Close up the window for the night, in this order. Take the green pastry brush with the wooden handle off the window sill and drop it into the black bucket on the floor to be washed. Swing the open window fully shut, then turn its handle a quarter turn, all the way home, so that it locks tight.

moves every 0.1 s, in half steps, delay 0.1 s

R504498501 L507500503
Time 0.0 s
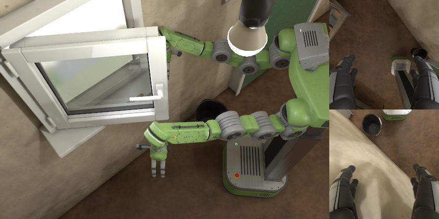C560 R489855523500600500491500400126t518426647i518574647m482574647r482426647e563814517 L485819372500600500509500600126t518574647i518426647m482426647r482574647e557779392

hold
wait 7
R506500500
R515498500497498503500t500506500i500494500m500494500r500506500
R527496498495496507500t500512500i500489500m500489500r500511500
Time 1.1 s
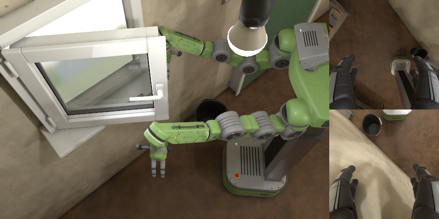C560 R489855523500600500491500400126t518426647i518574647m482574647r482426647e563814517 L485819372500600500509500600126t518574647i518426647m482426647r482574647e557779392

R534490496493492508500t500511500i500489500m500489500r500511500e526530504
R535484494492490510500t500509499i500489499m500489499r500511499
R532476491493490512500t500506500i500489500m500489500r500511500
R528470490495488513500t500505500i500489500m500489500r500511500
R522462487494484515500t500506500i500488500m500488500r500512500
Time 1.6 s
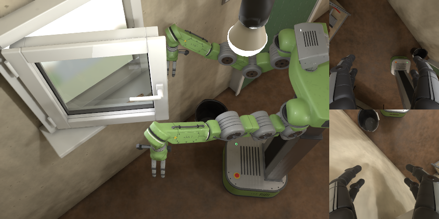C560 R496851521490599494499494400098t518442647i518556647m482556647r482444647e572821517 L485819372500600500509500600126t518574647i518426647m482426647r482574647e557779392

R516454487495482517500t500507500i500489498m500489498r500511498
R511444483495482517500t500508500i500489494m500489494r500511494
R504438478494482519500t500508500i500488487m500488487r500512487
R497434469494482521500t500508498i500488486m500488486r500512486
R490434460493484519500t500509494i500489490m500489490r500511490
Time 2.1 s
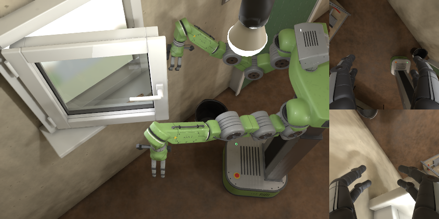C560 R498838515475596487517491402067t518453647i518536638m482536638r482464638e578820517 L485819372500600500509500600126t518574647i518426647m482426647r482574647e557780392

R482442448491486516500t500509491i500489495m500489495r500511495e484480487
R477452439492488514500t500510488
R470462434495490513500t500511489i500496499m500496499r500505499
R467468433496490511500t500509493i500497500m500497500
R465476432496490509500t500508497r500501500
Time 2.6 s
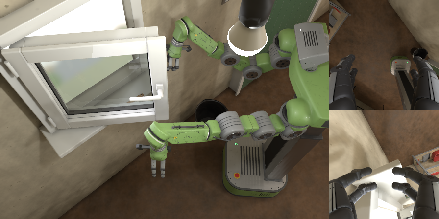C560 R490824500465591479529489405039t518469632i518524630m482524630r482476630e574816513 L485819372500600500509500600126t518574647i518426647m482426647r482574647e556780392

R463482431498492510500t500497502i500497499m500497499r500503499
R458490432498492510500t500505497i500488495m500488495r500512495
R453494434500490511500t500502499i500499500m500499500r500501500
R449500439499490513500t500509497i500494498m500494498r500507498
R448504441498492514500t500502501i500506503m500506503r500494503
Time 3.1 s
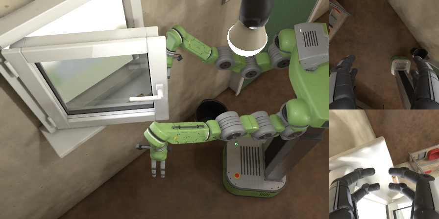C560 R478821482460588475539492408026t518475630i518518629m482518629r482482628e565813504 L485819372500600500509500600126t518574647i518426647m482426647r482574647e557780392

R447508444500492515500
R448510447500492515500
R451512450500494515500
R457514457498494514500
R463512464498496514500i500501500m500501500
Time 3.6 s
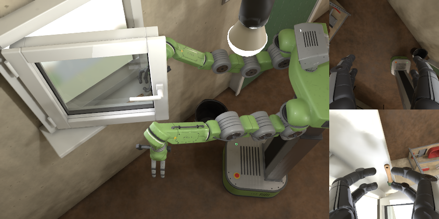C560 R462824466452583472546498411029t518477631i518522631m482522631r482477631e559810496 L485819372500600500509500600126t518574647i518426647m482426647r482574647e557780392

R466512471499496513500
R473512476498496510500
R478510478498498510500
R484510485499500508500
R491506490500500506500
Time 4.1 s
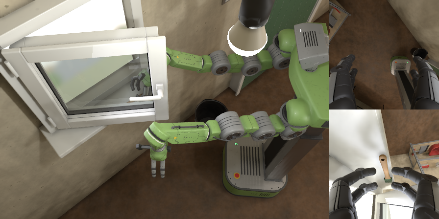C560 R454827460446579471548501413030t518477631i518523631m482523631r482477631e558808493 L485819372500600500509500600126t518574647i518426647m482426647r482574647e557779392

R497502497
hold
hold
hold
hold
R507500503
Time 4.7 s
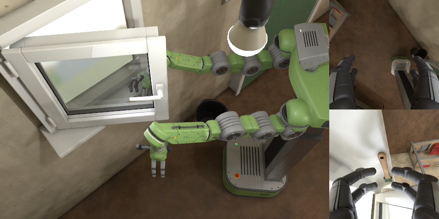C560 R453827459444578471549502413030t518477631i518523631m482523631r482477631e558808492 L485819372500600500509500600126t518574647i518426647m482426647r482574647e557779392

R509500506
R510498506
hold
hold
hold
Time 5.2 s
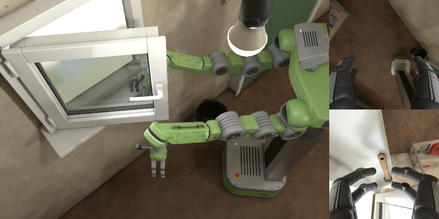C560 R453827459444578471548502413030t518477631i518523631m482523631r482477631e558810492 L485819372500600500509500600126t518574647i518426647m482426647r482574647e557779392

R506502502
R504506501498498499500
R501508503
R501508503498500499500
R503506503
R504508501
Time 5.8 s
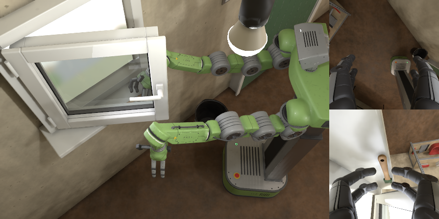C560 R453829459445578470549501413030t518477631i518523631m482523631r482477631e557809493 L485819372500600500509500600126t518574647i518426647m482426647r482574647e557779392

R504508501
R504510501498500499500
R503510503
R503508503
R503508503
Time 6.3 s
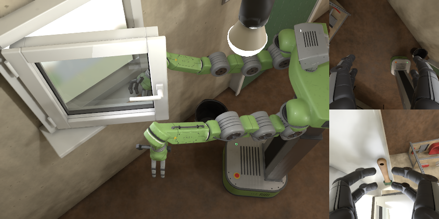C560 R452831458446578469549499413030t518477631i518523631m482523631r482477631e557811493 L485819372500600500509500600126t518574647i518426647m482426647r482574647e557779392

R506510502
R506510502
R506510502
R506512502
R506512502501500498500
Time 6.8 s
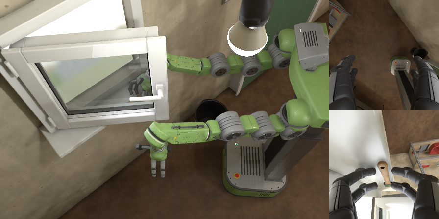C560 R452833458445578469549500413030t518477630i518523631m482523631r482477631e557813493 L485819372500600500509500600126t518574647i518426647m482426647r482574647e557779392

R506498502
R506498502
hold
R505500504499500502500
hold
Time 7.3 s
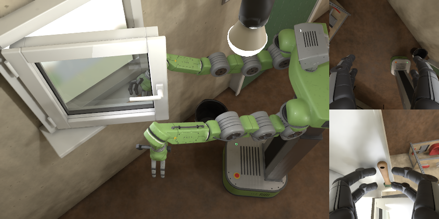C560 R452833458446578469549500413030t518477630i518523631m482523631r482477631e557811493 L485819372500600500509500600126t518574647i518426647m482426647r482574647e557780392

hold
R506500502t500505501i500495500m500495500r500505500
Rt500510501i500489500m500489500r500511500
Rt500502500i500497499m500497499r500503499
R506500502t500502498i500494497m500495497r500505497
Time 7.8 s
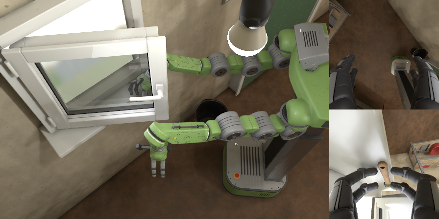C560 R452833458445578469549500413022t518482631i518520631m482519631r482481631e557812493 L485819372500600500509500600126t518574647i518426647m482426647r482574647e557779392

R505500504500500500500t500502496i500491494m500494495r500506495
Rt500502498i500494496m500496497r500503497
R504498506i500494497r500502499
R503498508500500500500i500494497m500499500r500501500
Ri500497499m500500501r500500501
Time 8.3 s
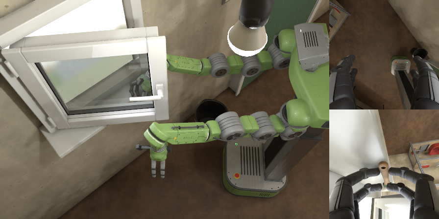C560 R452833458446578469549500413014t518485628i518515628m482512627r482488627e557812493 L485819372500600500509500600126t518574647i518426647m482426647r482574647e557780392

Rt500503500i500498500m500499501r500501501
Ri500498501m500500501
R506498502m500499501r500501501
R507498503t500503500i500497500
R516498515i500496499m500498500r500501500
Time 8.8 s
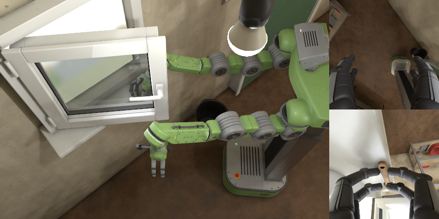C560 R452833459446578469549500413013t518485629i518515629m482512628r482488628e557811493 L485819372500600500509500600126t518574647i518426647m482426647r482574647e557779392

R527496528t500504499i500495499r500502500
R540496544t500504498i500494497m500497499r500503499
R550496552t500505498i500493497m500497499r500503499
R555498557i500491496m500496499r500503499
R555498557t500506497i500490495m500497498r500503498
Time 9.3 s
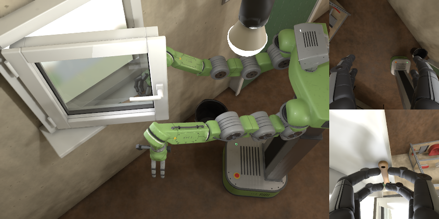C560 R460833467445578469549500413012t518486630i518515631m482509628r482491628e560827498 L485819372500600500509500600126t518574647i518426647m482426647r482574647e557779392

R551500555m500497498r500504498
R549500554m500498499r500503499
R542500545i500491496m500499500r500501500
R532500534t500504497i500493496
R518500520t500502499i500497499m500499500
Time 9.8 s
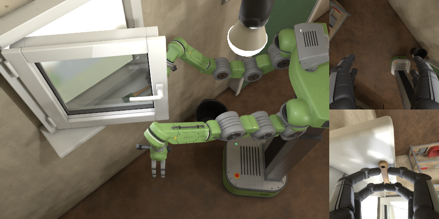C560 R472833479445578469549500413012t518486630i518515631m482507627r482493627e564835503 L485819372500600500509500600126t518574647i518426647m482426647r482574647e557779392

Rt500499500i500501500m500500499r500500499
Rt500498500m500501500r500499500
Rt500497500i500502500m500502500r500498500
Rt500497500i500503500m500503500r500497500
Rt500495500i500506499m500507500r500493500
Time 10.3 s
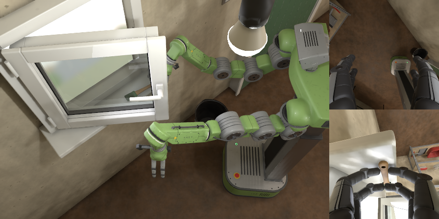C560 R474833481446578469549500413015t518485630i518516631m482508627r482492627e565836505 L485819372500600500509500600126t518574647i518426647m482426647r482574647e557780392

Rt500492500i500510500m500513502r500487502
Rt500493501i500506500m500512503r500487503
Rm500509503
Rt500499500m500505502r500495502
hold
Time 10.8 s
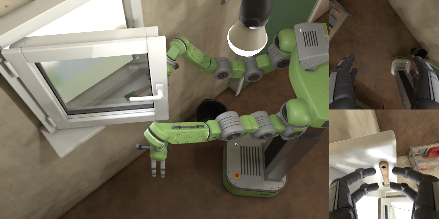C560 R474833481446578469549500413032t518476631i518524631m482522630r482478630e565836505 L485819372500600500509500600126t518574647i518426647m482426647r482574647e557780392

hold
hold
Rr500499500
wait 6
R501498503
hold
hold
R504498501
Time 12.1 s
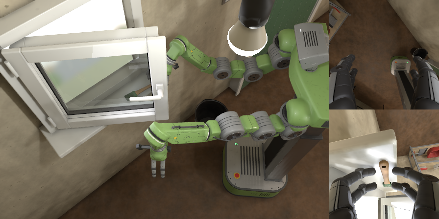C560 R473833481446578469549500413032t518476630i518524631m482523630r482476630e565835505 L485819372500600500509500600126t518574647i518426647m482426647r482574647e557780392

hold
R506490502t500495500i500505500m500506500r500495500
R507472505t500493500i500507500m500508500r500493500
R493462495499502502500
R467472476499506504500
R444488458500508506500
R433496452499508508500
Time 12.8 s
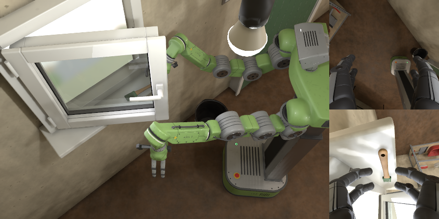C560 R471827479445578470548500412045t518469630i518531631m482531631r482469630e563830503 L485819372500600500509500600126t518574647i518426647m482426647r482574647e557780392

R432498449499508508500
R432496449499510508500
R440496456499510508500
R455496467497506507500
R471498480498504506500
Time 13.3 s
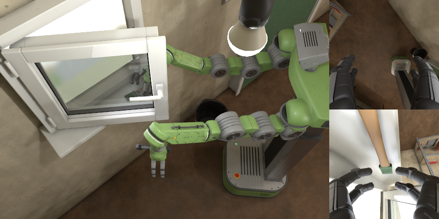C560 R452827466439575474541502409046t518469630i518531631m482531631r482469630e558816495 L484819372500600500509500600126t518574647i518426647m482426647r482574647e557780392

R488498491
hold
hold
hold
hold
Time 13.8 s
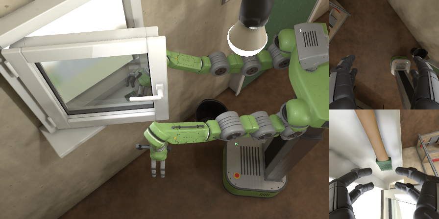C560 R447826464437573475539502408046t518469630i518531631m482531631r482469630e557811494 L485819372500600500509500600126t518574647i518426647m482426647r482574647e557779392

hold
R507500503
hold
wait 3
R504502501
R502506501
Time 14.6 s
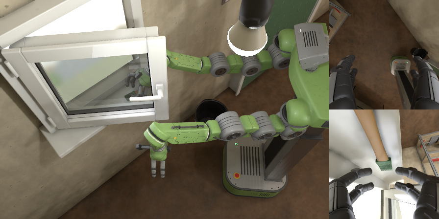C560 R447827464437573475539502408046t518469630i518531631m482531631r482469630e557812494 L485819372500600500509500600126t518574647i518426647m482426647r482574647e557779392

R502508501
R504508501501500498500
R503508503
R503506503
R503508503
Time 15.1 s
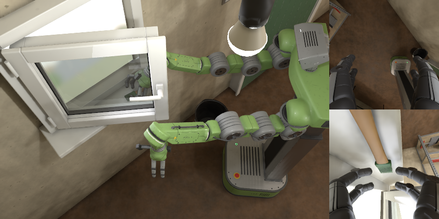C560 R447829463437574475539502408046t518469630i518531631m482531631r482469630e557811493 L485819372500600500509500600126t518574647i518426647m482426647r482574647e557779392

R504508501
R504508501
R504508501
R504508501
R506510502
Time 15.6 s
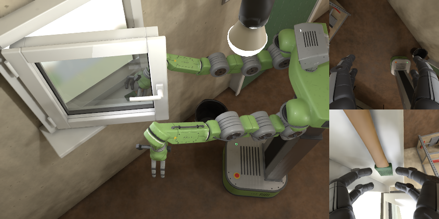C560 R446832463437574475539502408046t518469630i518531631m482531631r482469630e557813493 L485819372500600500509500600126t518574647i518426647m482426647r482574647e557779392

R506510502
R505510504i500498500m500498500r500502500
R505510504t500503500i500495500m500495500r500505500
R505498504500500500500
Rt500506500m500495500r500505500
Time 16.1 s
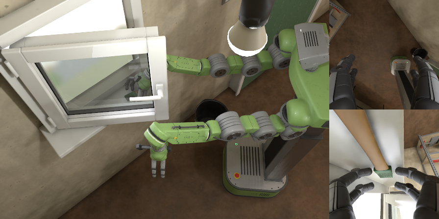C560 R446833463437574475539502408042t518470630i518529630m482529631r482472630e557814493 L485819372500600500509500600126t518574647i518426647m482426647r482574647e557779392

Ri500496500m500495500r500505500
R506500502t500504500i500496500m500495500r500505500
Ri500499500m500495500r500505500
Rt500497500i500501500m500495500r500505500
Rm500495500r500505500
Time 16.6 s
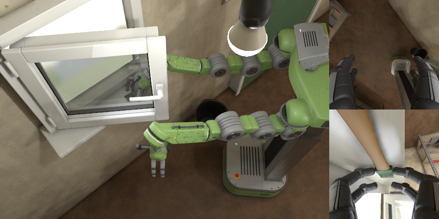C560 R446833463437574475539502408034t518475631i518525630m482521630r482479630e557814493 L485819372500600500509500600126t518574647i518426647m482426647r482574647e557779392

Rm500495500r500505500
Rm500495500r500505500
Rm500495500r500505500
Rm500495500r500505500
Rm500495500r500505500
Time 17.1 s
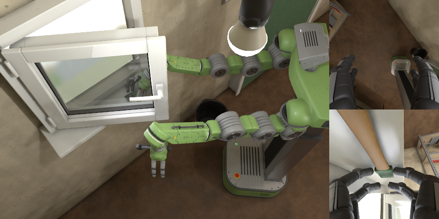C560 R446833463437574475539502408038t518472630i518526630m482514631r482486630e557814493 L485819372500600500509500600126t518574647i518426647m482426647r482574647e557779392

Rm500495500r500505500
Rm500495500r500505500
Rm500495500r500505500
Rt500495502m500495500r500505500
Rt500497502i500497500m500498499r500502499
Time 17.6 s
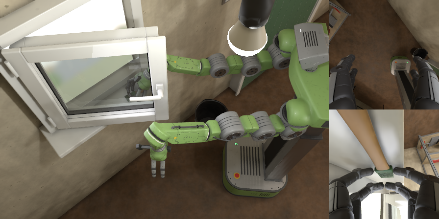C560 R446833463437574475539502408038t518472630i518526630m482508631r482492631e557814493 L485819372500600500509500600126t518574647i518426647m482426647r482574647e557779392

Rt500502499i500491497m500493495r500507495
Rt500508497i500486495m500488492r500511492
Rt500509496i500487494m500487491r500513491
R505498504t500506498i500492497m500490493r500510493
Rm500489493r500511493
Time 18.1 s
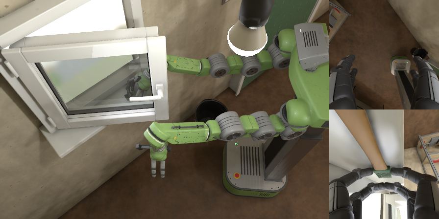C560 R446833463437574475539502408032t518472630i518520628m482506630r482494629e557814493 L485819372500600500509500600126t518574647i518426647m482426647r482574647e557779392

Ri500492497
Ri500491496
Rt500506498
Rm500488493r500512493
R511490504t500506497i500490495m500488492r500512492 Lt500495500i500505500m500505500r500495500
R522470509498500499500 L505496504503504503500t500490500i500510500m500510500r500490500
R543454517497500497500 L500494504506508507500t500488500i500512500m500512500r500488500
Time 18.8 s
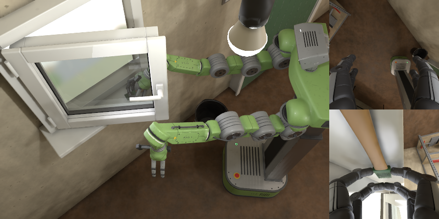C560 R447831463437574475539502408032t518472630i518520629m482506630r482494629e557814493 L484819372500600500509500600126t518571647i518429647m482429647r482571647e557779392

R572452525495500491500 L499490504509512510500t500490500i500511500m500511500r500489500
R597460528493500491500 L497490503510516513500t500493500i500511500m500511500r500489500
R609466524494500493500 L495488502511518515500t500495500i500511500m500511500r500489500
R611474519495500496500 L494490504511516515500t500495500i500511500m500511500r500489500
R614484511494500498500 L494488504511516515500t500494500i500511500m500511500r500489500
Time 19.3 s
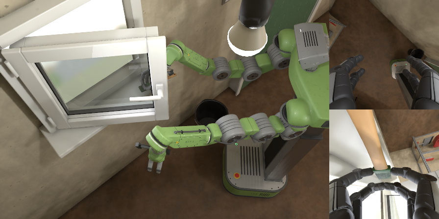C560 R468821468440575471539496408032t518472630i518520629m482506630r482494629e561824496 L481816373491599510522492597094t518557647i518447647m482447647r482553647e557781389

R614498507496500500500 L494490504511516515500t500493500i500511500m500511500r500489500
R613514504 L492488503511518515500t500492500i500511500m500511500r500489500
R608532505499500497500 L492490503511518515500t500491500i500512500m500512500r500488500
R598550509500502494500 L494486504509516516500t500491500i500512500m500512500r500488500
R587566513503502493500 L496488505509514516500t500491500i500512500m500512500r500488500e502506486
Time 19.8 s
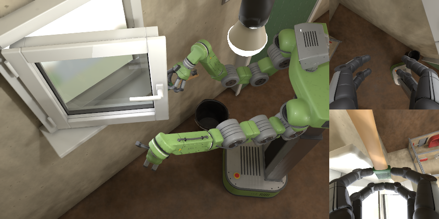C560 R498826469439573470538493408032t518472630i518520629m482506630r482494629e577845497 L477813373480595523540486591063t518544647i518465647m482465647r482535647e557783384

R575578517504502491500 L493488506510516517500t500491500i500512500m500512500r500488500e503508486
R564590523505502487500e564552517 L494490504510516517500t500488500i500513500m500513500r500487500
R551596529508502486500e563546519 L494490504510516517500t500488500i500513500m500513500r500487500
R540600533510502485500 L496490505510516517500t500487500i500506500m500506500r500494500
R531600536510502485500 L498490506510516517500t500487500i500506500m500506500r500494500
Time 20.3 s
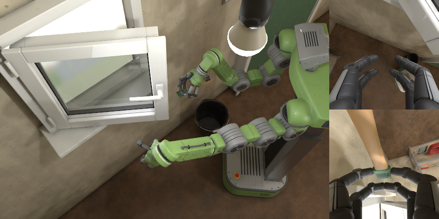C560 R513846473444579474535494407032t518472630i518520629m482506630r482494629e591857499 L475810374471589534553485583031t518529647i518481647m482481647r482519647e558785381

R526602538510502485500 L498490506509514516500t500487500
R522602541510502485500 L497490507509514516500t500497499i500509498m500509498r500491498
R520600542510502485500 L497490507510514517500t500498500i500502500m500502500r500498500
R520600542512502487500 L498490506510516519500t500498500
R519598544512502487500 L500490504510516519500
